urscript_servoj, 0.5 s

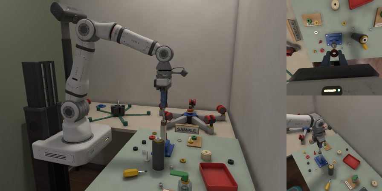R joints -3 11 102 0 67 3, 524 28 232, -1 0 -100, 0 -100 0, 26. Torso joints 409. Camera 704 -822 465, -30 93 -22, 95 31 -1
servoj([-0.0606, 0.1876, 1.7857, -0.0035, 1.1777, 0.0597])
rq_move(195)
set_torso([0.409])

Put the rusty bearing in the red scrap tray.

servoj([0.0369, 0.3427, 1.6168, -0.0047, 1.1919, -0.0370])
rq_move(255)
